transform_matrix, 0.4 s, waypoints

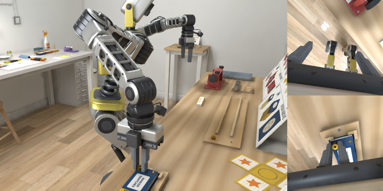R -12 -664 39, 0 0 -100, 80 -60 0, 15. L 375 150 167, 0 0 -100, 0 -100 0, 110. Base. Camera -98 -1232 435, 15 93 -33, 99 -16 1
right matrix: 0.599 0.801 0.000 -0.012 0.801 -0.599 0.001 -0.664 0.001 -0.001 -1.000 0.039; gripper: 0.015
left matrix: 1.000 0.001 0.000 0.375 0.001 -1.000 0.000 0.150 0.000 0.000 -1.000 0.167; gripper: 0.110
base: 0.000 0.000 0.000

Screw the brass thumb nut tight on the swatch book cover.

right matrix: 1.000 0.014 0.001 -0.012 0.014 -1.000 0.001 -0.664 0.001 -0.001 -1.000 0.039; gripper: 0.007
